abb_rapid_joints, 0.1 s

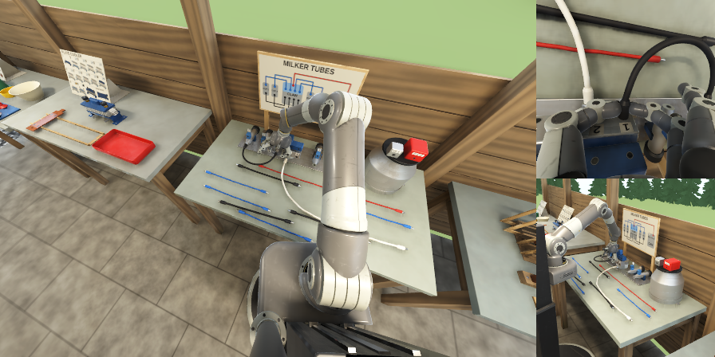R joints 5 56 20 80 -22 47 -73, 722 140 70, 8 19 -98, 28 94 20, 10, tips 0 -19 156, 30 94 176, 0 14 160, -30 95 176. Torso joints 826. Base. Head 2 56. Camera 9 160 863, 56 2 -83, 3 -100 0
MoveAbsJ [5.3,56.3,20.3,79.6,-22.0,47.4,-73.2], vmax, fine, tool0;
g_MoveTo 9.6;
Set_thumb [0.0,-18.6,156.1];
Set_index [30.3,94.2,176.3];
Set_middle [0.0,14.3,159.7];
Set_ring [-30.3,94.9,176.5];
Set_torso [825.6];
Set_base [0.0,0.0,0.0];
Set_head [2.0,56.0];

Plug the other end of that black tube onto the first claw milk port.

MoveAbsJ [5.5,57.2,20.4,77.5,-22.5,48.5,-74.4], vmax, fine, tool0;
g_MoveTo 0.0;
Set_thumb [0.0,-2.9,147.1];
Set_index [30.3,94.0,176.4];
Set_middle [0.0,-12.6,140.7];
Set_ring [-30.3,94.9,176.6];
Set_base [0.1,0.0,0.0];
Set_head [2.0,55.9];
